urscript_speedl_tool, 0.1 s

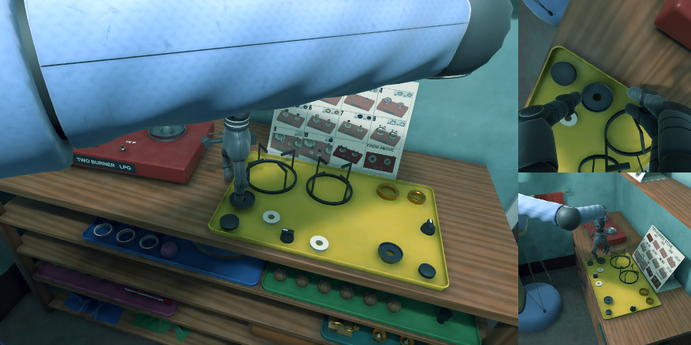R -34 605 729, 0 100 0, -22 0 97, 76, tips 0 -51 177, 15 48 178, -15 48 178. Base. Camera 677, 3 61 79, 100 -5 0

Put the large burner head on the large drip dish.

speedl(in_tool([-0.030, -0.039, 0.028, 0.02, -0.01, 0.21]), a=5)
rq_move(125)
set_thumb([0.000, 0.000, 0.000])
set_index([0.000, 0.000, 0.000])
set_middle([0.000, 0.000, 0.000])
set_base([0.000, 0.000, 0.00])
